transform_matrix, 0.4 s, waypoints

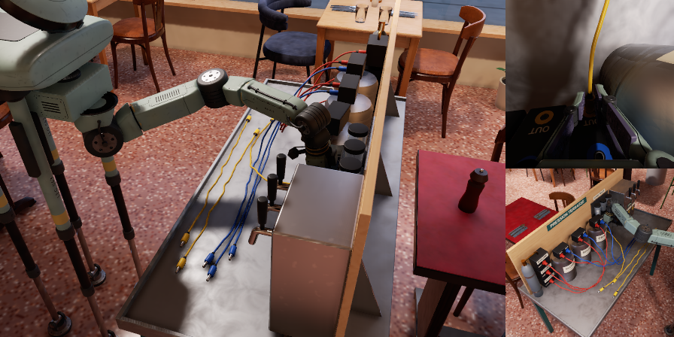R 883 83 102, 19 16 -97, 1 99 16, 15. Base. Camera 978 -901 922, -24 75 -62, 95 30 0
matrix: -0.983 0.010 0.185 0.883 0.040 0.986 0.159 0.083 -0.181 0.164 -0.970 0.102; gripper: 0.015
base: 0.000 0.000 0.000

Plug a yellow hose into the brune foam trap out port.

matrix: -0.974 0.011 0.224 0.898 0.047 0.987 0.153 0.083 -0.220 0.160 -0.962 0.102; gripper: 0.000
